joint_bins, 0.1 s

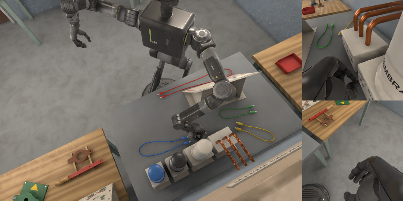R joints 129 98 -92 118 102 -104 57, 277 -409 1203, -22 42 -88, 84 -38 -39, 28, tips 15 25 124, 21 69 125, 4 68 125, -12 69 122, -28 71 110. L joints 88 46 -125 89 69 -93 -158, 433 441 886, 35 36 -86, 78 -62 6, 5, tips 10 -35 123, 16 -65 126, 7 -45 62, -11 -43 55, -22 -42 50. Torso joints 371. Base. Camera 777 371 2089, -34 -24 -91, -47 88 -6

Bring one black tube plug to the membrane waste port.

128 128 128 128 128 128 128 75 128 128 128 128 128 128 128 128 128 128 128 128 128 128 128 127 127 129 128 131 126 131 16 128 128 128 128 127 128 128 128 128 128 128 128 128 128 128 128 128 128 128
